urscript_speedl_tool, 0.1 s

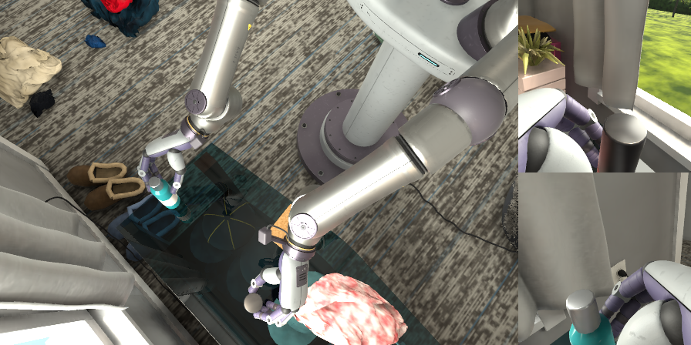R -226 735 234, -14 73 -67, -98 0 20, 35, tips 16 25 137, 25 77 138, 6 75 138, -14 70 134. L -2 749 -17, -61 76 -23, -36 0 93, 30, tips 16 -28 136, 25 -76 138, 6 -73 137, -13 -68 134. Camera 1412, 0 94 34, 100 0 0

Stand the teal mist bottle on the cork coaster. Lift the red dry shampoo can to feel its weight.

speedl(in_tool([0.000, 0.000, 0.000, 0.00, 0.00, 0.00]), a=5) # right
rq_move(206) # right
set_thumb([0.000, 0.000, 0.000]) # right
set_index([0.000, 0.000, 0.000]) # right
set_middle([0.000, 0.000, 0.000]) # right
set_ring([0.000, 0.000, 0.000]) # right
speedl(in_tool([0.000, 0.000, 0.000, 0.00, 0.00, 0.00]), a=5) # left
rq_move(218) # left
set_thumb([0.000, 0.000, 0.000]) # left
set_index([0.000, 0.000, 0.000]) # left
set_middle([0.000, 0.000, 0.000]) # left
set_ring([0.000, 0.000, 0.000]) # left
